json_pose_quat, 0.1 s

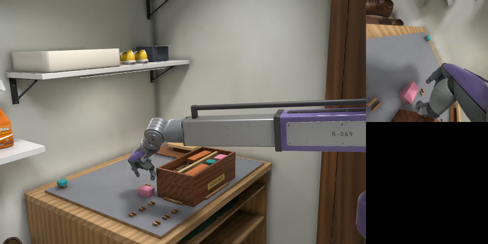R 820 297 88, 12 -37 -92, 95 30 0, 28, tips 15 15 122, 15 81 123, 7 36 87, -8 31 78, -18 32 70. Base. Camera -134 923 535, 74 -63 -22, -65 -76 -3
{"arm": {"position": [0.820, 0.297, 0.088], "rotation": [0.161, 0.578, 0.791, -0.116], "gripper": 0.028, "thumb": [0.015, 0.015, 0.122], "index": [0.015, 0.081, 0.123], "middle": [0.007, 0.036, 0.087], "ring": [-0.008, 0.031, 0.078], "little": [-0.018, 0.032, 0.070]}, "base": [0.000, 0.000, 0.000]}

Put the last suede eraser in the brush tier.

{"arm": {"position": [0.820, 0.297, 0.080], "gripper": 0.034, "thumb": [0.015, 0.011, 0.122], "index": [0.015, 0.084, 0.123], "ring": [-0.008, 0.031, 0.077]}}
